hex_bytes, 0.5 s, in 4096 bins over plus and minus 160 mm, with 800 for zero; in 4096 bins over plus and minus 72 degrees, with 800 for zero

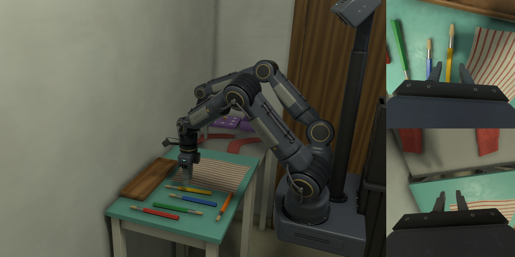R 54 667 1644, 0 100 -1, 92 -1 -40, 26. L -11 690 1251, 0 100 -1, 28 1 96, 42. Base. Camera 744, 1 36 93, 100 -1 0

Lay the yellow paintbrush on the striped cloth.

81580680480580C7F0C3A80680881A8008008009D8800800800
